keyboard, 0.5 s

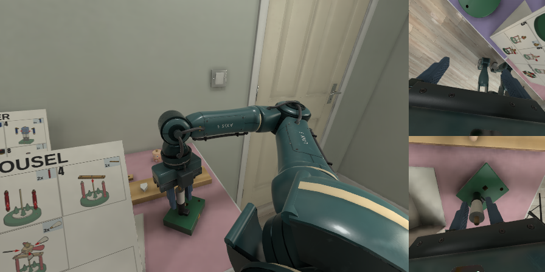R -64 327 301, 0 100 0, 79 0 61, 36. L -504 125 -85, 0 100 0, 62 0 78, 110. Base. Head -52 25. Camera 403, 0 42 91, 100 0 0

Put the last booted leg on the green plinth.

R> d1 r66 w10 e7 z10
